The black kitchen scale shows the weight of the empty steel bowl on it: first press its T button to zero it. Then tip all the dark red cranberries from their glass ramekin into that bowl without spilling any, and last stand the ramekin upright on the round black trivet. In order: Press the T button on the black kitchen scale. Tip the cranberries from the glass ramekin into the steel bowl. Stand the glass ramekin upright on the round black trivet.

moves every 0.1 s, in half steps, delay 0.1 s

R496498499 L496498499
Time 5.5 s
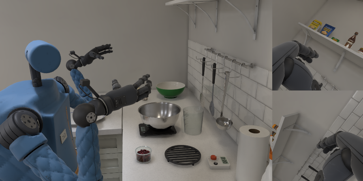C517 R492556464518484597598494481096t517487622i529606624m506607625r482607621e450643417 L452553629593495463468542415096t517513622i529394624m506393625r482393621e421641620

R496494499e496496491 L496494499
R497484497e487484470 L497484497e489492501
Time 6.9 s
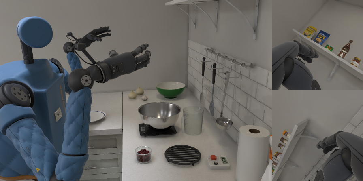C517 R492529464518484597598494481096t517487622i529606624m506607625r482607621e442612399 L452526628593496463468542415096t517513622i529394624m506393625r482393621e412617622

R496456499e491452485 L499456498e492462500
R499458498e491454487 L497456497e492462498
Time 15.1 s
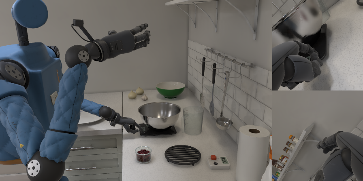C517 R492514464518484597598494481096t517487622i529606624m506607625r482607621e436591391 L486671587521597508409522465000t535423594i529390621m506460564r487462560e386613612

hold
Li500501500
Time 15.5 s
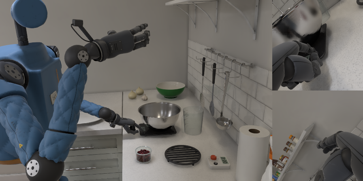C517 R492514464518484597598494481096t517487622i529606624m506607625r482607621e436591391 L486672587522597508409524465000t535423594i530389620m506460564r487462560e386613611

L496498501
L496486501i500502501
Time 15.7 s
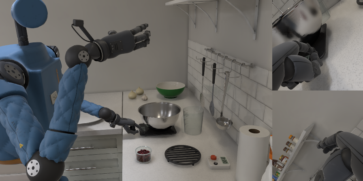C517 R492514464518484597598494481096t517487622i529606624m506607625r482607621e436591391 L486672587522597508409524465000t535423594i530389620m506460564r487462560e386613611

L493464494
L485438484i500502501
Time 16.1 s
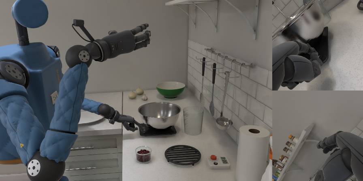C517 R492514464518484597598494481096t517487622i529606624m506607625r482607621e436591391 L485665585521597508409523465000t535423594i529391621m506460564r487462560e385612613

L492432434477502502500
L502446424470504503500
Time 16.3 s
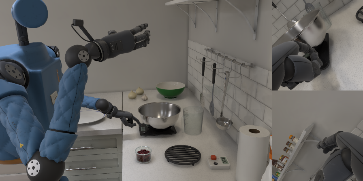C517 R492513464518484597598494481096t517487622i529606624m506607625r482607621e436591391 L483657580521598503409521464000t535423594i529390621m506460564r487462560e385611614

L515460415468504504500
L522470411468504502500
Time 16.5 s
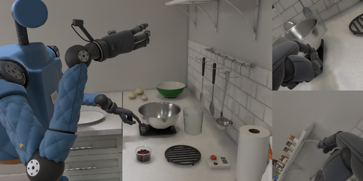C517 R492514464518484597598494481096t517487622i529606624m506607625r482607621e436591391 L483651571520598492408516463000t535423594i530390621m506460564r487462560e387612612

L526478410470504503500
L533486409470504503500e545522449
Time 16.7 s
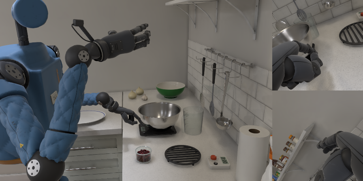C517 R492514464518484597598494481096t517487622i529606624m506607625r482607621e436591391 L486647561519596480408510463000t535423594i530390621m506460564r487462560e391615607

L536492414473502502500e545518449
L534498422479502501500
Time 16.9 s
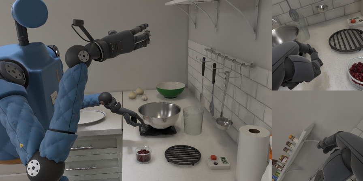C517 R492514464518484597598494481096t517487622i529606624m506607625r482607621e436591391 L490646550517594469407505464000t535423594i530390621m506460564r487462560e396617602

L526500436485502501500
L516500459
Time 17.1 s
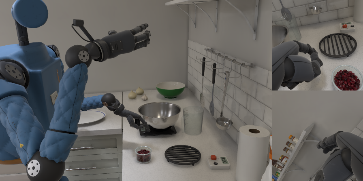C517 R492514464518484597598494481096t517487622i529606624m506607625r482607621e436591391 L494646541516591461407501464000t535423594i530390621m506460564r487462560e400619596

L507500479498500500500
L501500494
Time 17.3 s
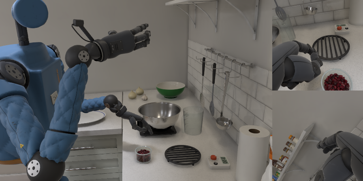C517 R492514463518484597598494481096t517487622i529606624m506607625r482607621e436591391 L496646535516590459406500465000t535423594i530390621m506460564r487462560e403620592

hold
L498498501
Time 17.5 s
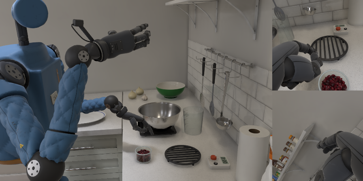C517 R492514463518484597598494481096t517487622i529606624m506607625r482607621e436591391 L497646534516590458406500465000t535423594i530390621m506460564r487462560e403621591

hold
Lt500502502m500500501
Lt499516515i500501501m500501513r500502505
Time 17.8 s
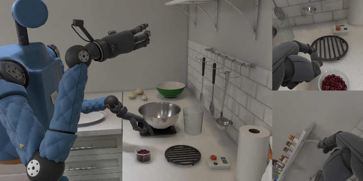C517 R492514464518484597598494481096t517487622i529606624m506607625r482607621e436591391 L497646534516590458406500465000t535423594i530390621m506460564r487462560e403621591

Lt493547530i500503502m500489540r501501527
Lt488572527i500504503m500458555r499478554
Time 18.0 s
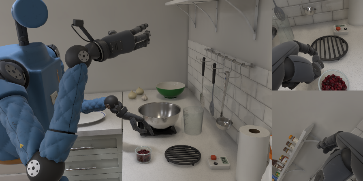C517 R492514464518484597598494481096t517487622i529606624m506607625r482607621e436591391 L497646534516590458407500465000t535432604i530390621m506461574r487464564e403621591

Lt486563513m500436542r496443554
Lt488544498m500447518r495432530
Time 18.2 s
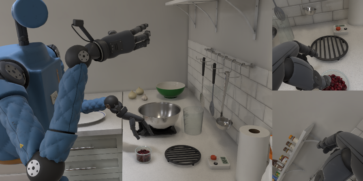C517 R492514464518484597598494481096t517487622i529606624m506607625r482607621e436591391 L497646534516589458406500465049t527479627i529392623m506436617r487455605e403621591

Lt493524495m500472502r496459507
Lm500490499r498484498
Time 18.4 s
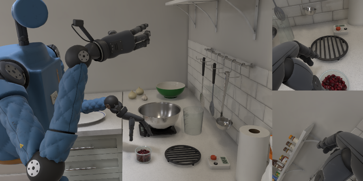C517 R492514464518484597598494481096t517487622i529606624m506607625r482607621e436591391 L497646534516589458406500465091t519504624i529395624m506399625r483405623e403621591

Lr499492498
hold
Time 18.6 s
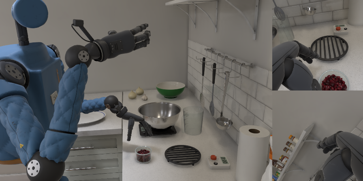C517 R492514464518484597598494481096t517487622i529606624m506607625r482607621e436591391 L497646534516590458407500465096t518512622i529395624m506394625r483399622e403621591

L498502500m500499500
L500512494
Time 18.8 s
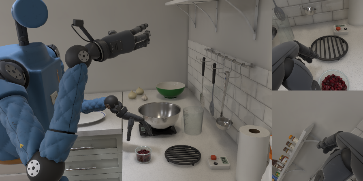C517 R492514464518484597598494481096t517487622i529606624m506607625r482607621e436591391 L497646534516590458407500465096t517513622i529395624m506394625r482394621e403621591

L501528486r500499500
L506548477
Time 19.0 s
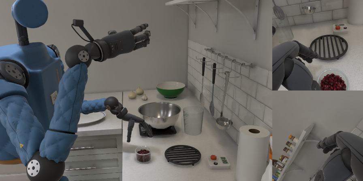C517 R492514464518484597598494481096t517487622i529606624m506607625r482607621e436591391 L497648534516590458407500465096t517513622i529395624m506393625r482394621e403621590

L507560471
L507556473
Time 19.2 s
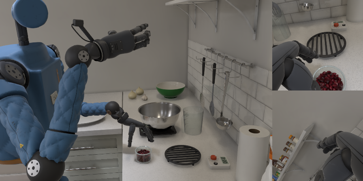C517 R492514464518484597598494481096t517487622i529606624m506607625r482607621e436591391 L498653531516590458407500465096t517513622i529395624m506393625r482393621e403622588

L505544479t499496501i500502501m500504500r500504500
L504530484
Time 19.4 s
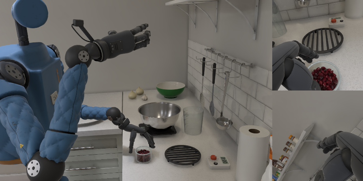C517 R492514463518484597598494481096t517487622i529606624m506607625r482607621e436591391 L499661527516590458406500465096t517513622i529396624m506393625r482393621e403623584

L502518490
L500508498r500501500
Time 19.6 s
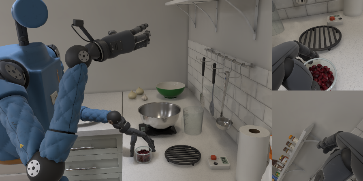C517 R492514463518484597598494481096t517487622i529606624m506607625r482607621e436591391 L500664526516590458406500465096t517510623i529397625m506396625r482397621e403623582

hold
hold
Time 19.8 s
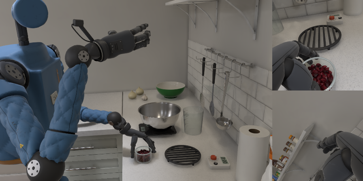C517 R492514464518484597598494481096t517487622i529606624m506607625r482607621e436591391 L500665526516590458406500465096t517509623i529397625m506397625r482397621e403623581

Lt500493501m500504500r500505500
Lt500487501m500510500r501510500
Lt500486500m500512500r501512500
